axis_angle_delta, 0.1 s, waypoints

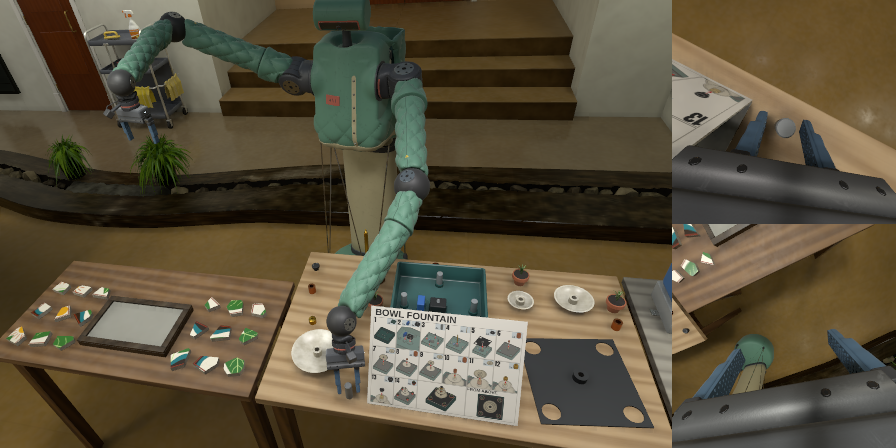R 700 -578 542, 0 0 -100, 0 -100 0, 110. L 1131 351 45, 45 21 -87, 42 -91 0, 44. Base. Camera 1816 702 1263, -71 -34 -62, -37 92 -9

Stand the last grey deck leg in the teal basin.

right position: 0.1 0.0 -0.1
left position: 0.1 -0.1 0.1; rotation: 0.95 -0.26 -0.17 0.5; gripper: 1.4
base: 0.0 0.0 0.0
